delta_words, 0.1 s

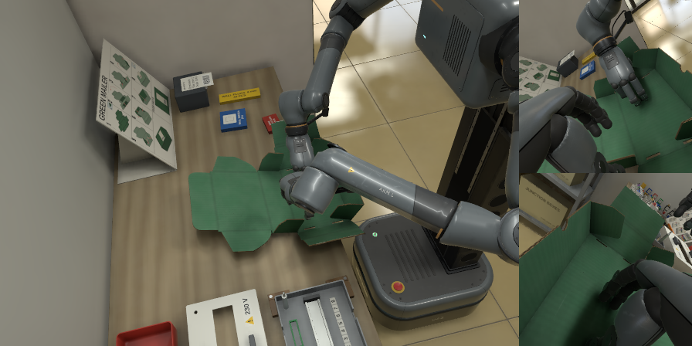R 27 957 786, 0 100 0, 7 0 -100, 48, tips 17 15 124, 26 79 125, 6 79 124, -13 41 67. L 6 827 594, -1 100 3, 34 3 -94, 48, tips 17 -15 124, 26 -79 124, 6 -79 124, -13 -40 67. Base. Camera 1776, -9 76 64, 99 12 0

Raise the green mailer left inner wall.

R right 1 down 11 away 1 tipnear 1 close 15t501505500i500500500m500500500r500500500 L left 2 down 1 tipaway 0 close 1t500500500i500500500m500501500r500500499 B500500500
